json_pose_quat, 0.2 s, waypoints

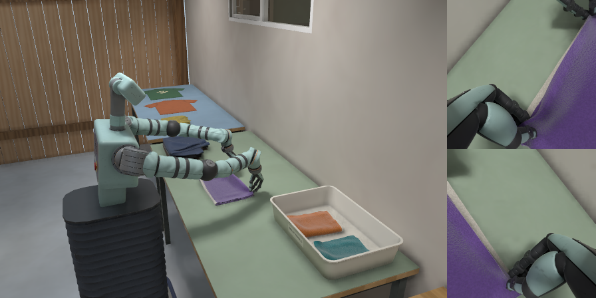R 651 -102 30, -38 0 -92, 90 21 -37, 0, tips 11 24 104, 17 35 103, 3 39 106. L 622 121 41, -37 0 -93, -91 21 36, 0, tips 13 -26 104, 18 -39 104, 3 -38 105. Base. Camera -70 -1581 939, 33 86 -38, 93 -37 -3
{"right": {"position": [0.651, -0.102, 0.030], "rotation": [0.152, -0.618, -0.762, 0.122], "gripper": 0.000, "thumb": [0.011, 0.024, 0.104], "index": [0.017, 0.035, 0.103], "middle": [0.003, 0.039, 0.106]}, "left": {"position": [0.622, 0.121, 0.041], "rotation": [0.145, 0.616, -0.765, -0.117], "gripper": 0.000, "thumb": [0.013, -0.026, 0.104], "index": [0.018, -0.039, 0.104], "middle": [0.003, -0.038, 0.105]}, "base": [0.000, 0.000, 0.000]}

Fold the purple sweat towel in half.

{"right": {"position": [0.650, -0.102, 0.031], "thumb": [0.016, 0.057, 0.090], "index": [0.014, 0.020, 0.093], "middle": [0.005, 0.028, 0.099]}, "left": {"position": [0.622, 0.122, 0.040], "thumb": [0.016, -0.057, 0.090], "index": [0.014, -0.020, 0.093], "middle": [0.004, -0.028, 0.099]}}
